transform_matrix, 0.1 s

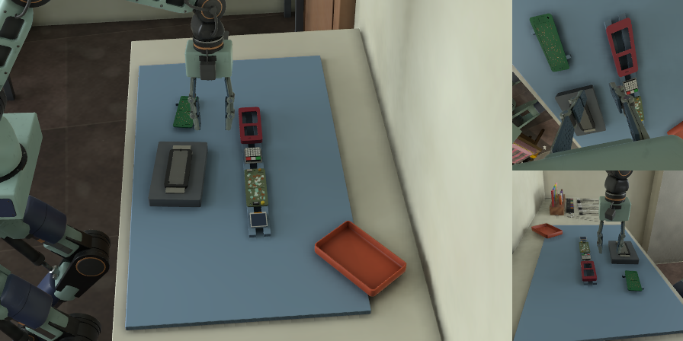R 516 57 91, -1 -14 -99, 100 -5 0, 54. Camera 611 -1369 1319, 0 72 -70, 100 -2 -2
matrix: 0.047 0.999 -0.006 0.516 0.989 -0.047 -0.141 0.057 -0.141 0.001 -0.990 0.091; gripper: 0.054

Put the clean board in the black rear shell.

matrix: 0.080 0.997 -0.018 0.487 0.987 -0.082 -0.136 0.103 -0.137 -0.007 -0.991 0.087
